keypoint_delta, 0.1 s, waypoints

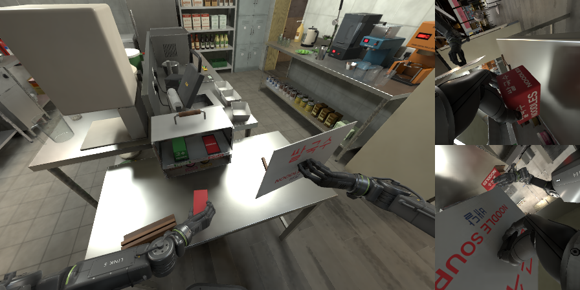R 305 410 330, -44 -3 90, -90 0 -44, 35, tips 11 20 104, 18 52 104, 2 82 105, -11 56 102, -23 58 92. L -62 581 254, -8 41 91, -100 0 -9, 50, tips 13 -8 105, 17 -71 106, 4 -70 106, -11 -66 102, -23 -67 92. Base. Camera 672, 0 70 72, 100 0 0

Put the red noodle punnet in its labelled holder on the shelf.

R501500501483500492512500505t503532487i499501500m502463491r500500500l500501500 L542458550499500496469500501t497478496i501505500m500515497r500500500l500501500 B500500500
